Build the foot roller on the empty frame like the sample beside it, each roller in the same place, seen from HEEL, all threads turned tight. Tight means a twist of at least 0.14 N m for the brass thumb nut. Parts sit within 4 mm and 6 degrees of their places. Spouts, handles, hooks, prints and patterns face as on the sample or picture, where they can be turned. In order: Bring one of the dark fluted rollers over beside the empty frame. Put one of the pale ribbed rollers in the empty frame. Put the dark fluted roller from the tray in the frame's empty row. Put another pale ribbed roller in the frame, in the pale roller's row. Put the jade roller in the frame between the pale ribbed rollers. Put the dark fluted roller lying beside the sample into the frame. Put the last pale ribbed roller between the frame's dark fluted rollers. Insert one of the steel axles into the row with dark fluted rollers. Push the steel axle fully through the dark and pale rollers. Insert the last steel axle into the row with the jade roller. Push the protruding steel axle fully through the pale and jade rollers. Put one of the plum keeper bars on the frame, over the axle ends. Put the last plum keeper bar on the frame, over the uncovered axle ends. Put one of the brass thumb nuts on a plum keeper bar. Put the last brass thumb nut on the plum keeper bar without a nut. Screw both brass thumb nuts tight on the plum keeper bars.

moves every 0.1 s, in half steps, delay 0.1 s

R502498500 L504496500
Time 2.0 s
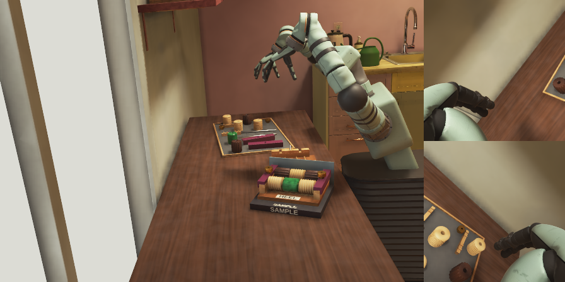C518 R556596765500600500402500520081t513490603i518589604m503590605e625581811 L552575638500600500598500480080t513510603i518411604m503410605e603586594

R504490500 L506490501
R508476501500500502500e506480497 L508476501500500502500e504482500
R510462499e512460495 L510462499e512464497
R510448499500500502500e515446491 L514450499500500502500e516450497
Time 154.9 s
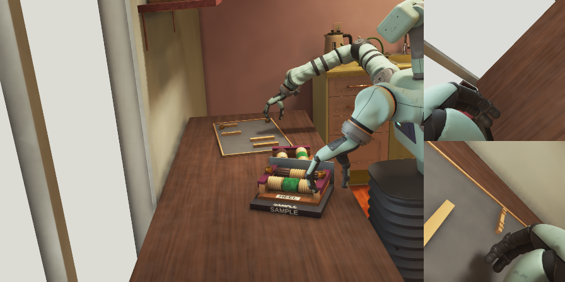C518 R557636732499600499402500522034t513516604i520563605m505563605e649567715 L552603472500600500600500502052t513493605i518428605m503429605e646567452

R495504596503556500500
R495506596503556500500e465530505
R495506596502556499500e458536502
R495504593502554499500
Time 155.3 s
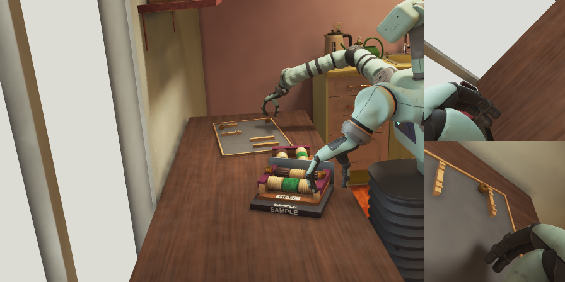C518 R556638754499600499421500561034t513516604i520563605m505563605e643573716 L552603472500600500600500502052t513493605i518428605m503429605e646567452

R497506589502552499500
R495504578503546500500
R497502554503534500500
R499500531502520499500
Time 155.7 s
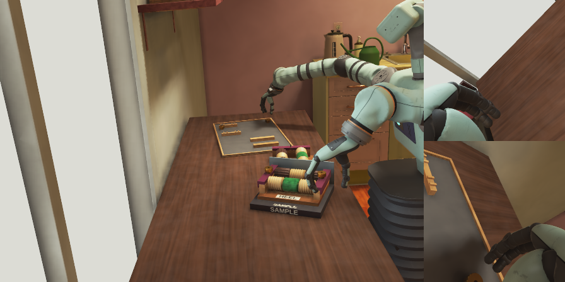C518 R555639773500600499448501585034t513516604i520563605m505563605e632582716 L552603473500600500600500502052t513493605i518428605m503429605e646567452

R500498513502510499500
hold
hold
hold
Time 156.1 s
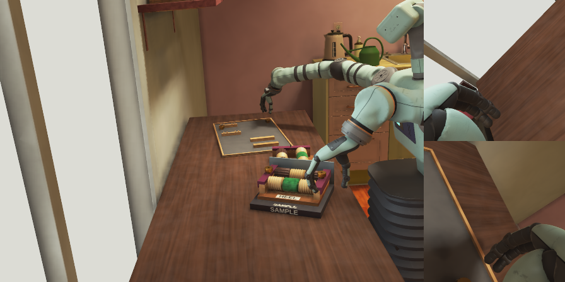C518 R555640776500600500454500589034t513516604i520563605m505563605e627585715 L552603472500600500600500502052t513493605i518428605m503429605e646567452

hold
hold
R500496497
R500496497
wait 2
R502508499
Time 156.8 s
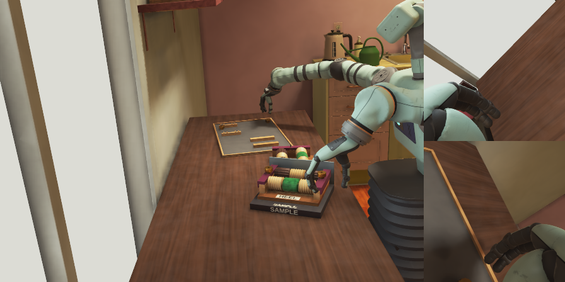C518 R555640776500600500454500589034t513516604i520563605m505563605e627585715 L552603472500600500600500502052t513493605i518428605m503429605e646567452

R503522498
R504532499
R504536499t500503500i500497500m500498500
R503530498t500505500i500495500m500495500
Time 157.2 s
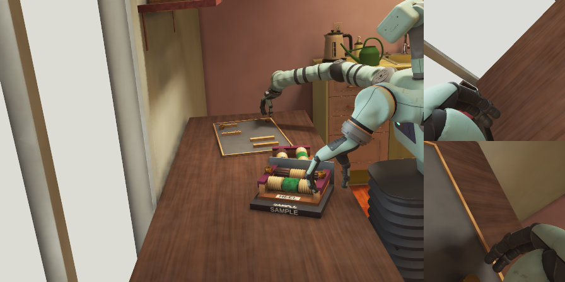C518 R555644776500600500454500589034t513516604i520563605m505563605e627587715 L552603472500600500600500502052t513493605i518428605m503429605e646567452

R503520498i500495500
R502508499t500504500i500495500m500495500
R502500499t500504500i500495500m500495500
Rt500504500i500495500m500495500
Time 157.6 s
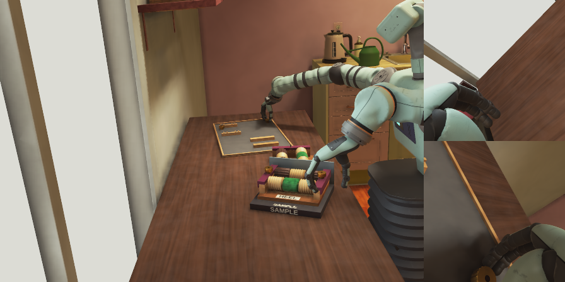C518 R555650776500600500454500589025t513520604i520558605m505558605e626590714 L552603472500600500600500502052t513493605i518428605m503429605e646567452

Rt500499500i500499500m500495500
Rt500503499i500498499m500499499
Rt501509498i499496499m500498499
Rt501514496i499494498m500497498
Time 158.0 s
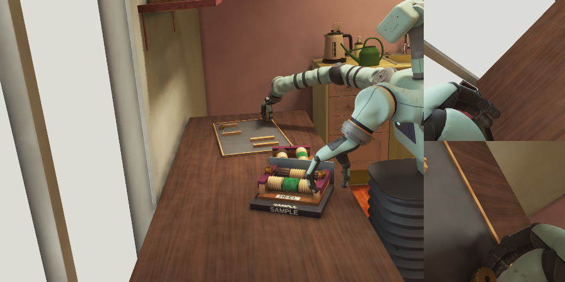C518 R555650776500600500454500589022t513520605i520555606m505555605e626590714 L552603472500600500600500502052t513493605i518428605m503429605e646567452

Rt501511498i499496499m500497499
R502494499i499494499m500496499
R503484498
R502472493501498502500m500495498
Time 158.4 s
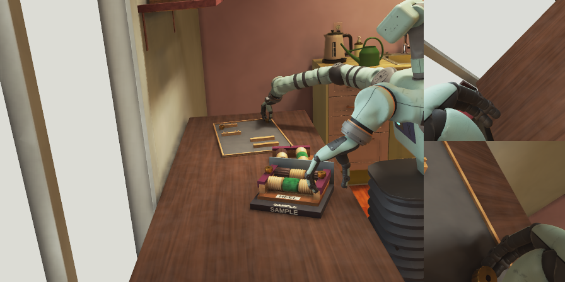C518 R555650776500600500454500589020t513523604i520555605m505555605e626590714 L552603472500600500600500502052t513493605i518428605m503429605e646567452

R502460473501490502500t501510497i499494498
R503454446500480500500t501511497
R504464415500466500500t501512497i499493498
R504480389500456500500t501514496m499494498
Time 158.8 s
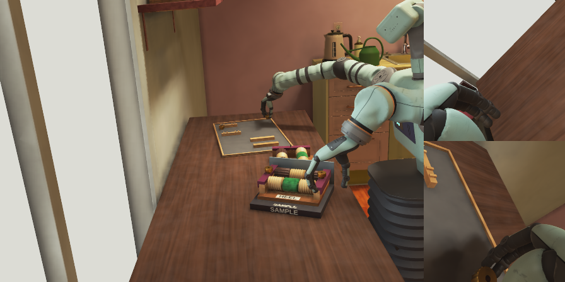C518 R555643770500600501447499585020t513522604i520555605m506555605e632583716 L552603473500600500600500502052t513493605i518428605m503429605e646567452

R503488378497452500500
R501490376497450500500
R501490376497450500500
R502490374497450500500
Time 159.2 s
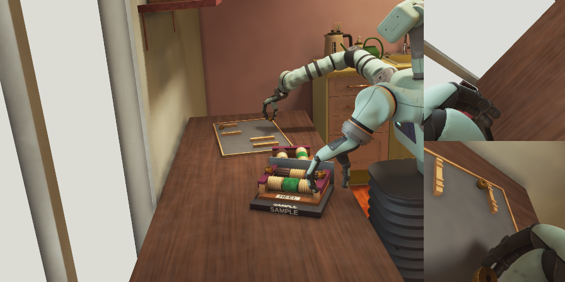C518 R555640745500600501421499561020t513523604i520555606m505555605e643573716 L552603472500600500600500502052t513493605i518428605m503429605e646567452

R503490375499450498500
R503490375499450498500
R503490375497450500500
R501490376497450500500
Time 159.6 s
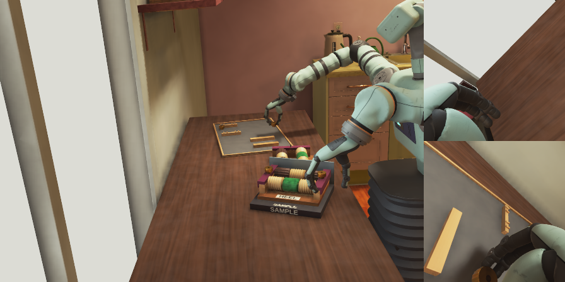C518 R555638717500600501404500528020t513523604i520555606m505555605e647568715 L552603472500600500600500502052t513493605i518428605m503429605e646567452

R501488376497450500500
R503490375497450500500
R501490376498450501500
R501490376498450501500e460522501
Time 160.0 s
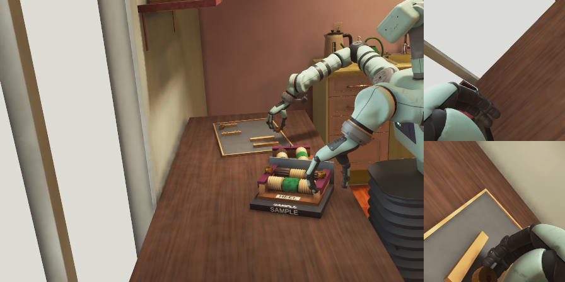C518 R556637690500600500400500490020t513523604i520555606m505555605e645569715 L552603472500600500600500502052t513493605i518428605m503429605e646567452

R503490375499450498500e449528500
R502488374499450498500
R501490376497450500500
R501490376498450501500
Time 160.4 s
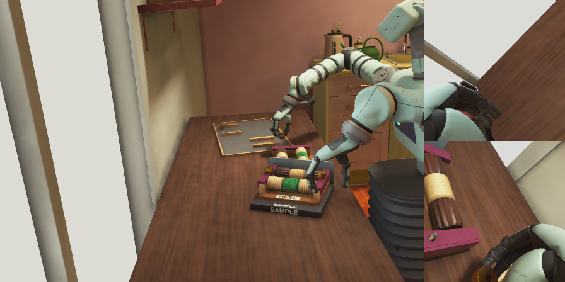C518 R556635663500600501411501454019t513523604i520555606m505555605e635576715 L552603472500600500600500502052t513493605i518428605m503429605e646567452

R503490378498450501500
R503490378500450500500
R504490379500452500500
R502488383497454500500
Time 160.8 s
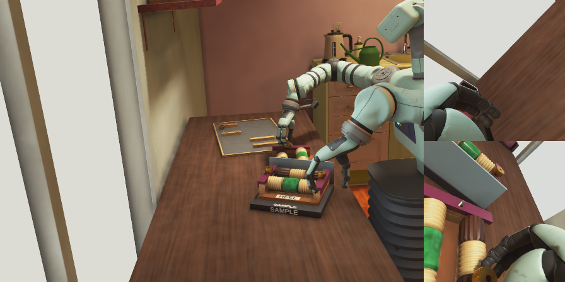C518 R556634635500600501435501424019t513523604i520555606m505555605e616586710 L552603472500600500600500502052t513493605i518428605m503429605e646567452

R502488399497458500500
R504492418498466501500
R504494443498478501500
R504494466498486501500
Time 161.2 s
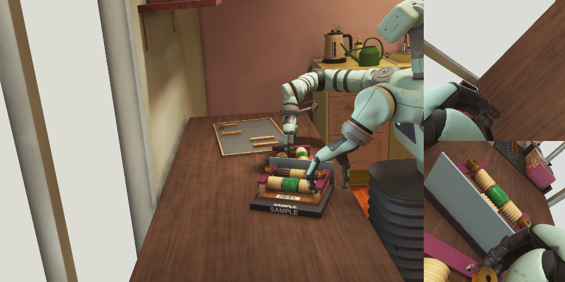C518 R556632612500600500462500408019t513523604i520555606m505555605e599591698 L552603472500600500600500502052t513493605i518428605m503429605e646567452

R503496485
hold
hold
R502496503500500500500
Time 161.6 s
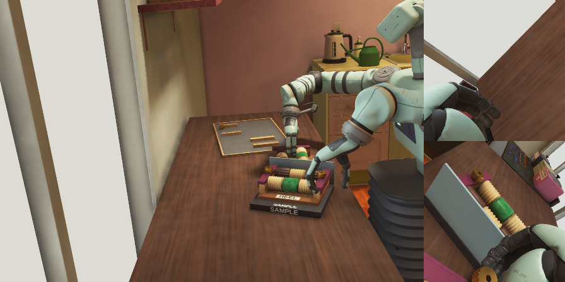C518 R556632608500600500468500405019t513523604i520555606m505555605e595592695 L552603472500600500600500502052t513493605i518428605m503429605e646567452

hold
R502502503
R502510506
R502514506497500500500
R504514505
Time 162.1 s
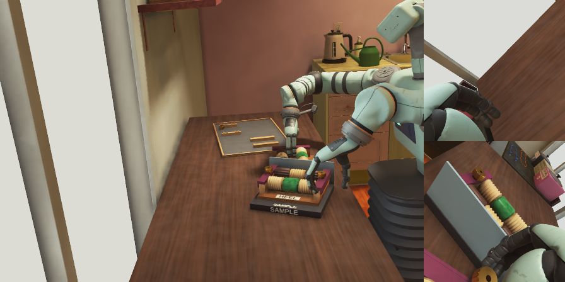C518 R556633608500600500468500405019t513523604i520555606m505555605e596593695 L552603472500600500600500502052t513493605i518428605m503429605e646567452

R504510505
R502508503
R501506502
R503506500
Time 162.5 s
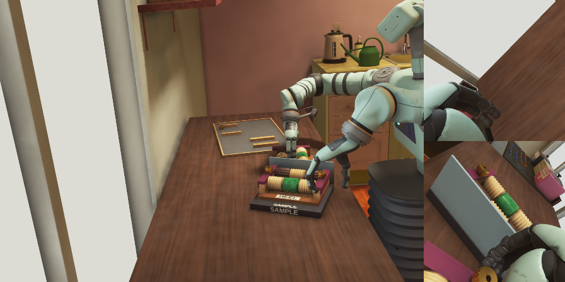C518 R556636609500600499468499405019t513523604i520555606m505555605e597595696 L552603472500600500600500502052t513493605i518428605m503429605e646567452

R504504502t501512497i499492498
R502500503
hold
hold
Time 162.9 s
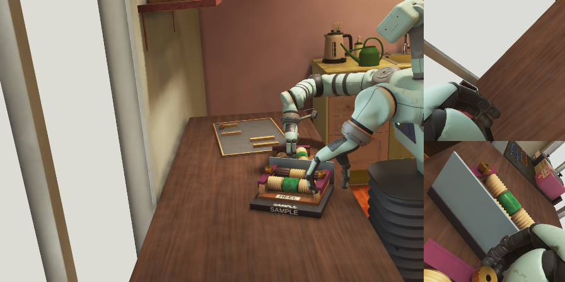C518 R556638609500600499468499405019t513523604i521555606m505555605e597596696 L552603472500600500600500502052t513493605i518428605m503429605e646567452

R501498502
R501496502503506500500
R500496503503548500500
R501498502503592500500
R502498503500610500500
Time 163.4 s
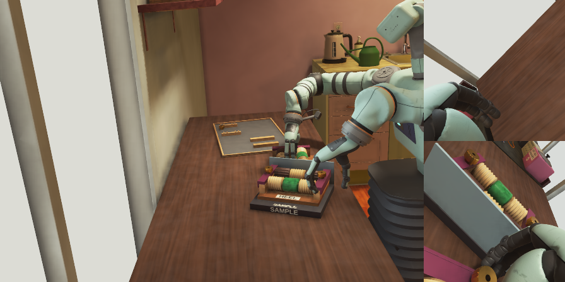C518 R556638609501600501445501417019t513523604i521555606m505555605e597594696 L552603472500600500600500502052t513493605i518428605m503429605e646567452

R502498503498614501500t501509498i498494498m501496499
R501498502500614500500t501503499i499498499m500499499
R501498502500606500500t500499500i500501500m500501500
R501496502500566503500t500499500i500502500
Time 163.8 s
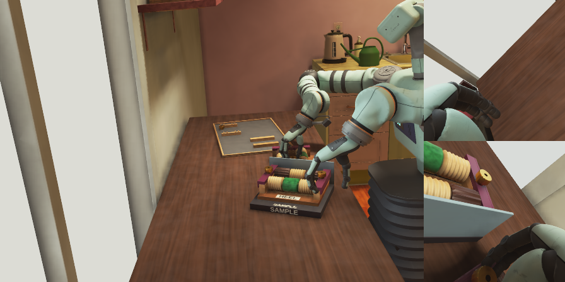C518 R556638609501600500401501487021t512522604i520555605m505555605e590590688 L552603472500600500600500502052t513493605i518428605m503429605e646567452

Rt500499500i500502500m500502500
Rt501499500i500503500m500503500
Rt501496500i500507500m500506500
Rt501495500i500505500
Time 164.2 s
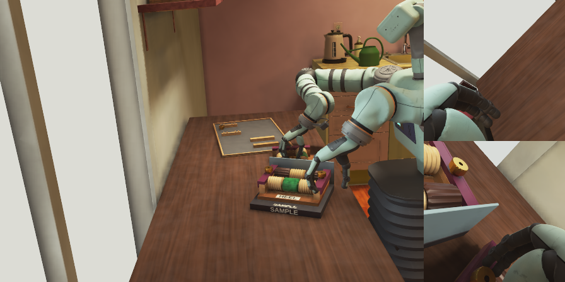C518 R556638609500600499400500506026t512520605i520558605m505558605e585587682 L552603472500600500600500502052t513493605i518428605m503429605e646567452

Rt500497500
R504498502
R505498503
hold
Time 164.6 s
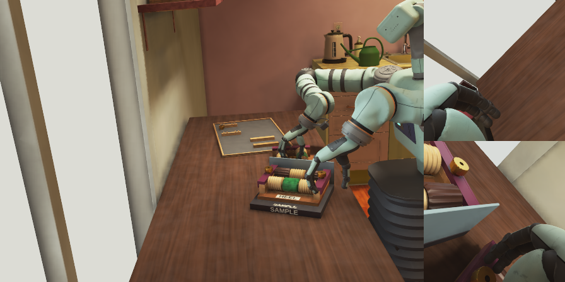C518 R556638609500600500400500506033t513516605i520562605m505562605e585587682 L552603472500600500600500502052t513493605i518428605m503429605e646567452

hold
hold
R503492500
R503484500
R501472502
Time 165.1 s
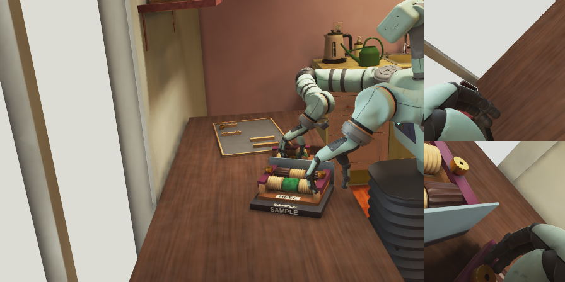C518 R556637609500600500400500506033t513516605i520562605m505562605e585586682 L552603472500600500600500502052t513493605i518428605m503429605e646567452

R501464502
R502470503
R502480503
R501488502
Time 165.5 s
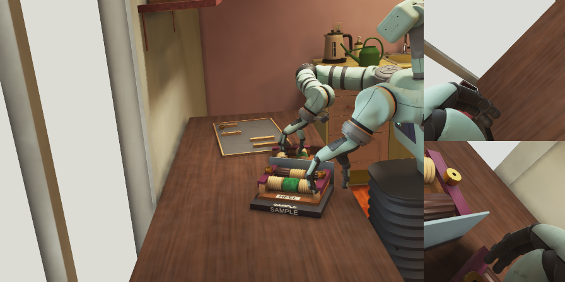C518 R556631609500600499400500506033t513516605i520562605m505562605e586582683 L552603472500600500600500502052t513493605i518428605m503429605e646567452

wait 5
R502496503
hold
hold
hold
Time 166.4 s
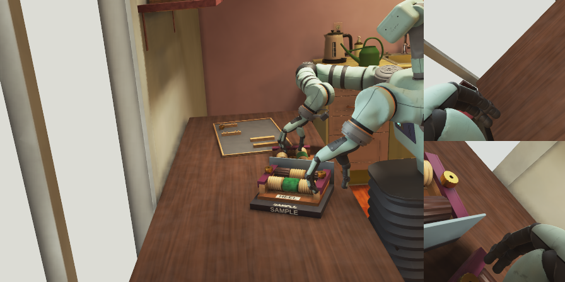C518 R556630609500600500400500506033t513516605i520562605m505562605e586581683 L552603472500600500600500502052t513493605i518428605m503429605e646567452

B500495500
B500485500
B500474501
B500465501
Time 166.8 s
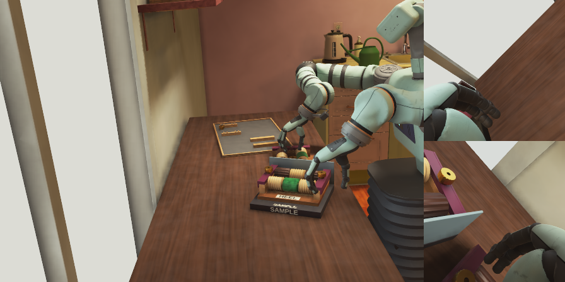C518 R556630612500600500400500506033t513516605i520562605m505562605e586581686 L552604475500600500600500502052t513493605i518428605m503429605e646567455

B500457501
R502498506 B500449501
B501443501
B501438501
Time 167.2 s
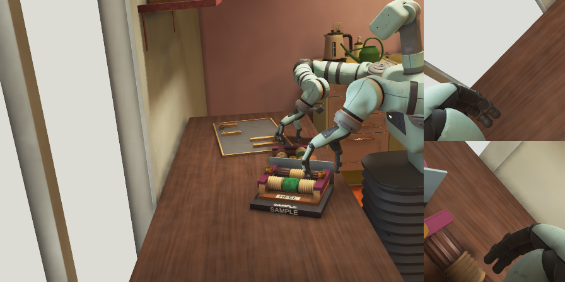C518 R558630633500600500400500505033t513516605i520562605m505562605e587581705 L554603496500600500600500503052t513493605i518428605m503429605e648567474

B500435501
B500434501
B500435501
B500437501
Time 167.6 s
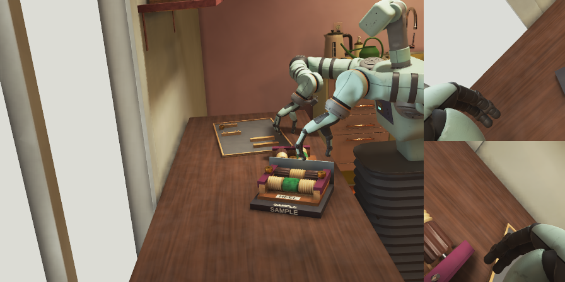C518 R559630662500600499400500505033t513516605i520562605m505562605e588581733 L556603525500600500600500503052t513493605i518428605m503429605e650567502

B501441501
B501446501
B500453501
B500461501
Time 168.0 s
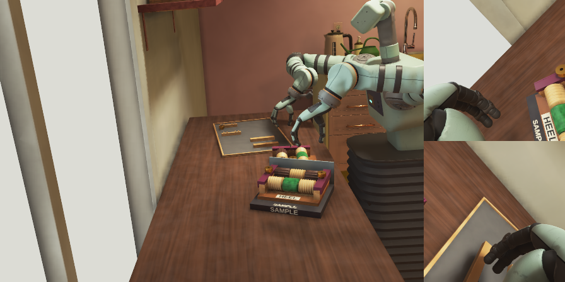C518 R560630688500600499400500505033t513516605i520562605m505562605e589581758 L558603551500600500600500503052t513493605i518428605m503429605e652567528

B500470501
B500480501
B500491500
hold
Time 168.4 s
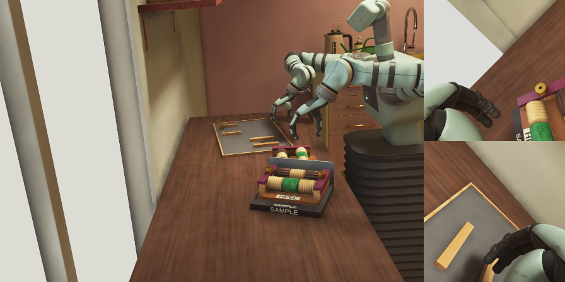C518 R561630700500600499400500504033t513516605i520562605m505562605e590581772 L559603563500600499600500504052t513493605i518428605m503429605e653567542

hold
hold
hold
hold
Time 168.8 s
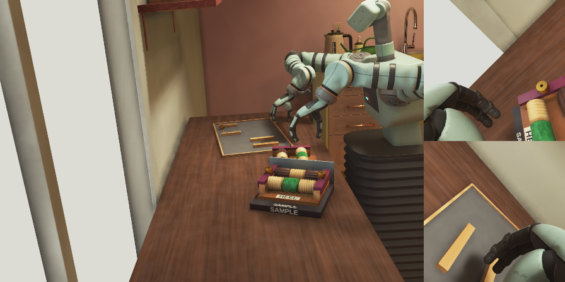C518 R561630698500600500400500504033t513516605i520562605m505562605e590581773 L559604561500600500600500504052t513493605i518428605m503429605e653567543

R494498515t500499500i500501500m501501500
R483500521
R467502536
R452504555500498500500
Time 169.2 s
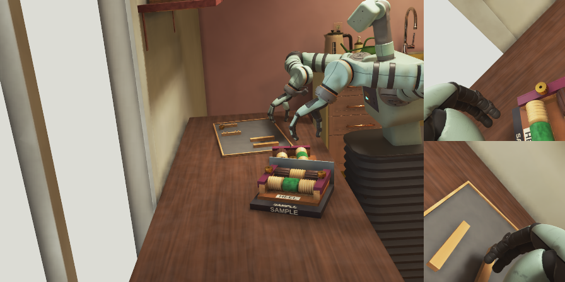C518 R558631702500600500400500504035t513516604i520563605m506563605e591582775 L559603562500600500600500504052t513493605i518428605m503429605e653567543

R438508573
R428510584498498501500
R422510588
R420508590501498502500
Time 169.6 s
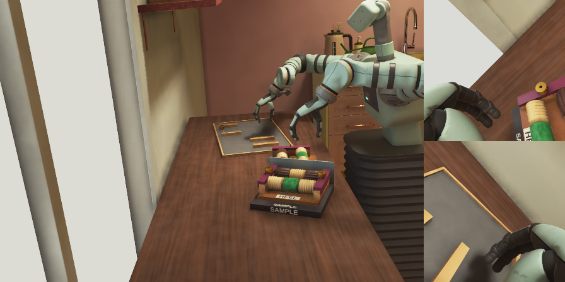C518 R543633718501600499400501503035t513515604i520563605m506563605e598586784 L559603562500600500600500504052t513493605i518428605m503429605e653567543

R420508590501496502500
R419510588
R419510588500498503500
R422510588
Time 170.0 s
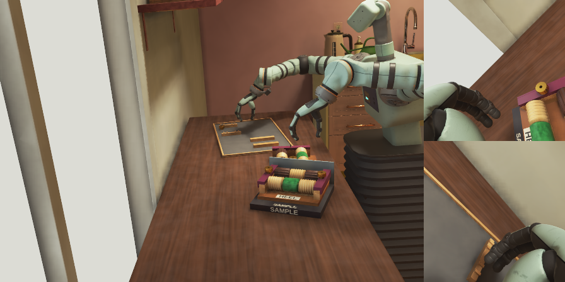C518 R524636738501600499400501500035t513515604i520563605m506563605e603589789 L559603562500600500600500504052t513493605i518428605m503429605e653567543

R421508587500498503500
R423510583
R434508574501498502500
R445504560
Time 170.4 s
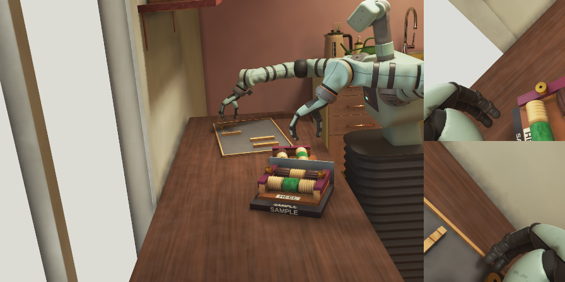C518 R507638757501600499400501499035t513515604i520563605m506563605e600593786 L559603562500600500600500504052t513493605i518428605m503429605e653567543

R462502539
R477500523
R490498510
hold
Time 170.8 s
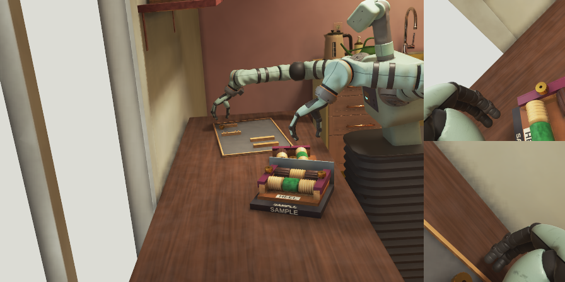C518 R499640765500600499400500498035t513515604i520563605m506563605e595595780 L559603562500600500600500504052t513493605i518428605m503429605e653567543

hold
hold
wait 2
R503496498
hold
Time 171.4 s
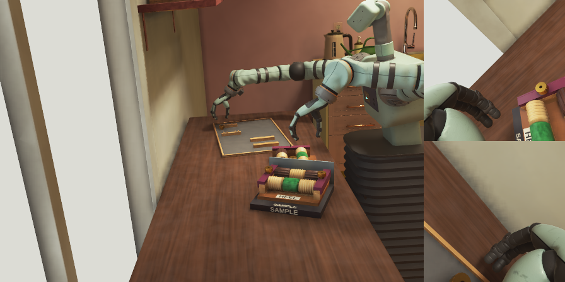C518 R499640765500600500400500498035t513515604i520563605m506563605e595595780 L559603562500600500600500504052t513493605i518428605m503429605e653567543

hold
hold
R502510499
R500524497
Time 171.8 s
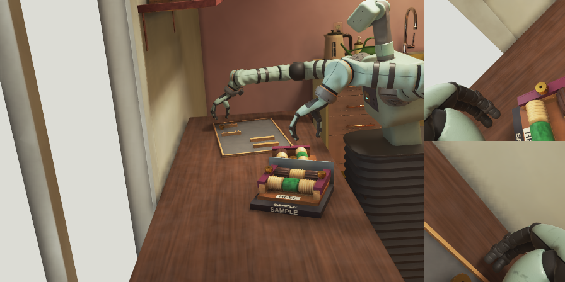C518 R499640765500600500400500498035t513515604i520563605m506563605e595595780 L559603562500600500600500504052t513493605i518428605m503429605e653567543

R501532494
R502536496t500503500i500497500m500497500
R502532499500498500500t500505500i500494500m500495500
R502522499t500505500
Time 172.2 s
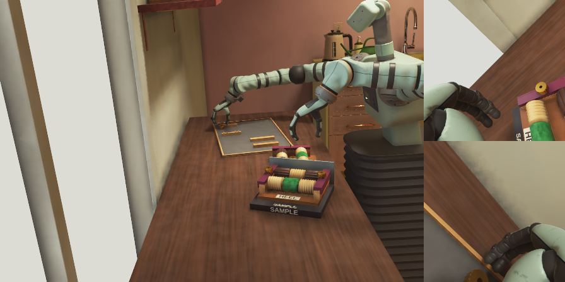C518 R499648764500600500400500498033t513516605i520562605m506562605e595599778 L559603562500600500600500504052t513493605i518428605m503429605e653567543

Rt500505500i500494500m500495500
R503500500t500504500i500494500m500495500
Rt500504500i500494500m500495500
Rt500499500i500499500m500495500
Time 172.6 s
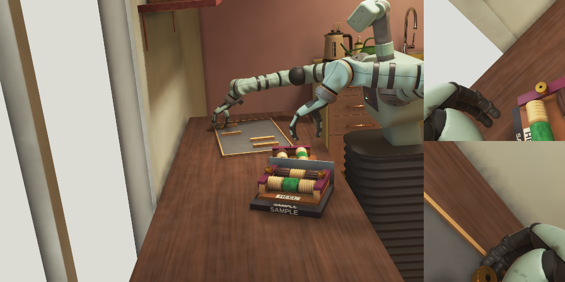C518 R498650763500600500400500497022t513521605i521555606m506556605e594600778 L559603562500600500600500504052t513493605i518428605m503429605e653567543

Rt500504499i499498499m499499499
Rt501510497i499496498m499498498
Rt501516496i499493498m499496498
hold
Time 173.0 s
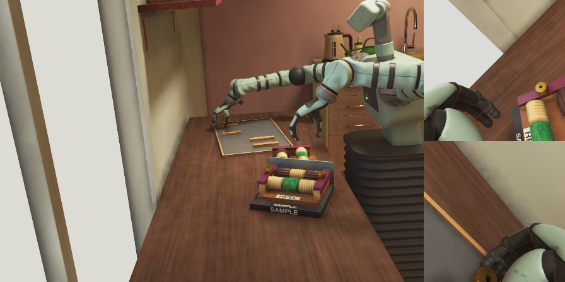C518 R498650763500600500400500497020t513522604i520555605m505555605e594600778 L559603562500600500600500504052t513493605i518428605m503429605e653567543

Rm500495498
Ri498492498m500494498 Lt499502500i500497500m500499500
Lt499507501i501492501m501494501
Lt500513500i501486500m501488500
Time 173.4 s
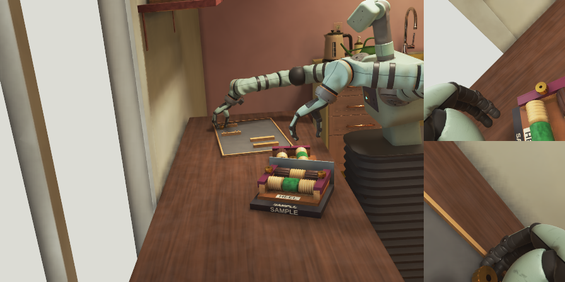C518 R498650764500600500400500497019t512523604i520555606m505555605e594600778 L559603562500600500600500504053t513494605i518427605m503428606e653567543

Lt500515499i502487499m502484500
Li501491498m502487499
Lt500506498m501492499
Lt500503499
